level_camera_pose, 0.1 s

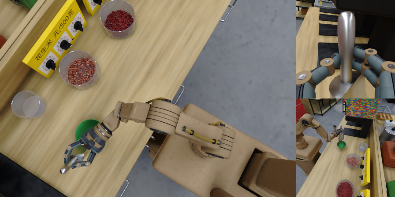R -239 774 -57, -71 11 -70, -70 -22 68, 10, tips 0 -12 120, 10 14 122, -10 11 121. Camera 1842, 0 98 19, 100 0 0
R440693236429511430430478568010t500500500i500500500m500500500

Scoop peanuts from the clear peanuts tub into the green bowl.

R439692241429501430430491571000t500522488i500477489m500482491
